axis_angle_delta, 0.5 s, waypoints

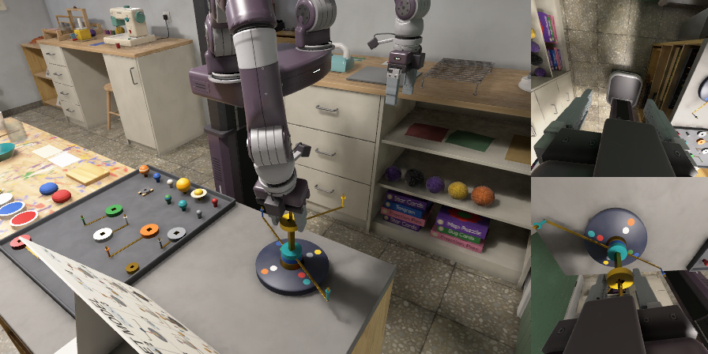R 394 -371 146, -9 31 -95, -96 -27 0, 47. L 397 118 283, 0 0 -100, 0 -100 0, 94. Base. Camera 784 -838 621, -60 62 -51, 74 67 -6

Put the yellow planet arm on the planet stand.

right position: 0.0 0.0 -1.4; rotation: -0.42 -0.84 -0.35 0.2; gripper: 3.7
left position: 0.0 0.0 0.0; rotation: -0.74 -0.67 0.02 0.1
base: 0.0 0.0 0.0
